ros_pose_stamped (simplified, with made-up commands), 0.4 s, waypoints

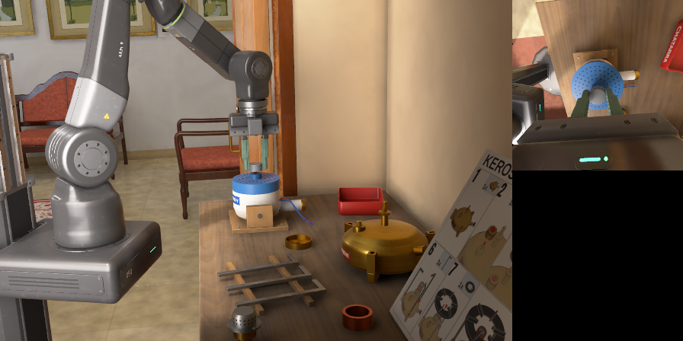R 369 241 993, 0 0 -100, 96 29 0, 30. Base. Camera 666 -1116 1325, -21 95 -24, 98 20 -4
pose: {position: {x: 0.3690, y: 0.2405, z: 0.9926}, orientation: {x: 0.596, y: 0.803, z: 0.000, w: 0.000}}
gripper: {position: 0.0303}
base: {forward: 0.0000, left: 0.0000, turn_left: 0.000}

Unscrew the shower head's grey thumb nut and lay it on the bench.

pose: {position: {x: 0.3643, y: 0.2471, z: 1.0082}, orientation: {x: 0.601, y: 0.799, z: 0.000, w: 0.000}}
gripper: {position: 0.0002}
base: {forward: 0.0000, left: -0.0001, turn_left: 0.000}
